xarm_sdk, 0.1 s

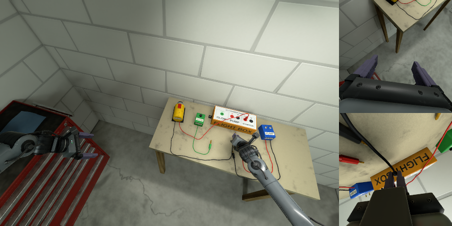R 511 -513 70, 69 -32 -65, 60 74 28, 11. L 588 277 230, 16 -54 -82, -98 -16 -9, 94. Base. Camera 229 -18 921, 54 -14 -83, -25 -97 0
right.set_servo_cartesian([511.1, -513.3, 69.9, 156.4, 45.0, 123.8])
right.set_gripper_position(103)
left.set_servo_cartesian([587.9, 276.8, 230.3, -174.1, -34.0, -83.9])
left.set_gripper_position(850)
base.move(0.0, 0.0, 0.0)

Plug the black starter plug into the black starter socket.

right.set_servo_cartesian([519.2, -526.6, 94.1, 145.6, 37.2, 105.6])
right.set_gripper_position(3)
left.set_servo_cartesian([588.0, 276.8, 230.1, -174.0, -34.0, -83.9])
base.move(0.0, -0.1, 0.0)
